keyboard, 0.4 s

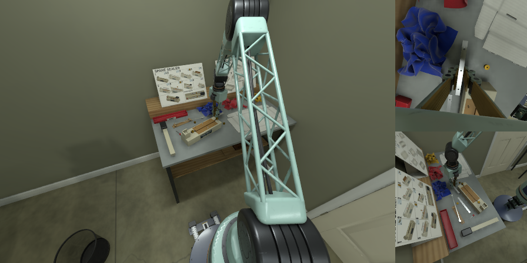R 152 743 935, 0 100 -1, 61 -1 -79, 15. Camera 792, 0 71 70, 100 0 0

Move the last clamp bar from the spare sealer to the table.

> f21 w1 x7
